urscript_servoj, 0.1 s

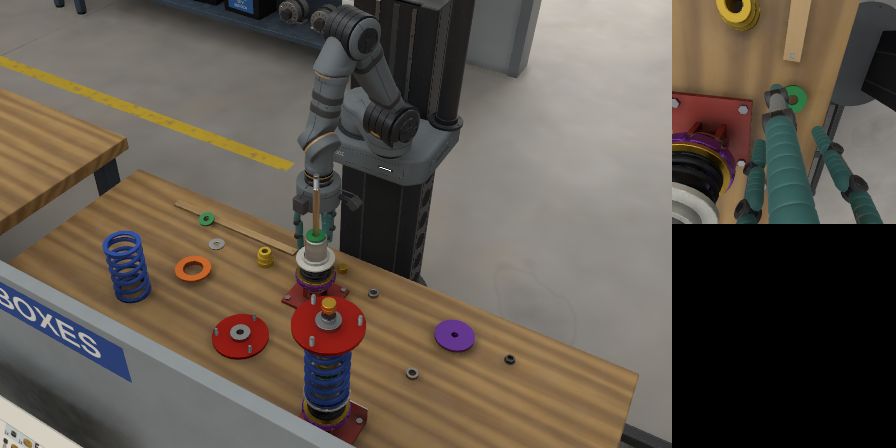R joints -47 65 21 147 -3 14 17, 377 44 62, 1 0 -100, -63 -77 0, 69. Torso joints 665. Base. Camera 1411 663 1159, -67 -37 -65, -50 87 2
servoj([-0.8180, 1.1418, 0.3687, 2.5623, -0.0595, 0.2369, 0.3014])
rq_move(118)
set_torso([0.665])
set_base([0.000, 0.000, 0.0000])

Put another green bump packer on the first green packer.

servoj([-0.8957, 1.2408, 0.4493, 2.5256, -0.0455, 0.1859, 0.2924])
